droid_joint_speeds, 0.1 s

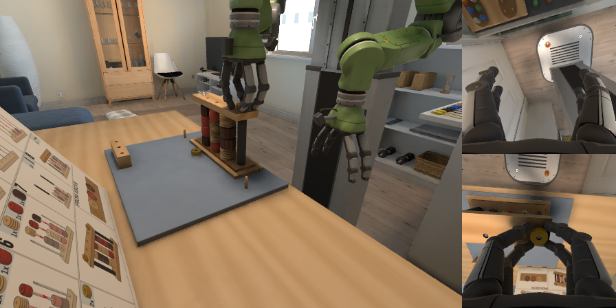R joints -45 -21 71 61 124 143 72, 357 76 961, 0 0 -100, -10 99 0, 18, tips 19 -17 147, 18 17 147, -18 17 147, -18 -17 147. L joints -2 -46 -9 137 30 -99 108, 141 197 808, 0 0 -100, -26 -97 0, 126, tips 18 74 147, 18 -74 147, -18 -74 147, -18 74 147. Torso joints 792. Base. Camera 665 528 1095, -47 -77 -43, -85 52 0

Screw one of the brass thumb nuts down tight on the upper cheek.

[0.00, -0.12, 0.30, -0.30, 0.19, -0.25, -1.87, 0.86, 0.000, 0.000, 0.000, 0.000, 0.000, 0.000, 0.000, 0.000, 0.000, 0.000, 0.000, 0.000, 0.00, 0.00, 0.00, 0.00, 0.00, 0.00, 0.00, 0.00, 0.000, 0.000, 0.000, 0.000, 0.000, 0.000, 0.000, 0.000, 0.000, 0.000, 0.000, 0.000, 0.000, 0.000, 0.000, 0.00]
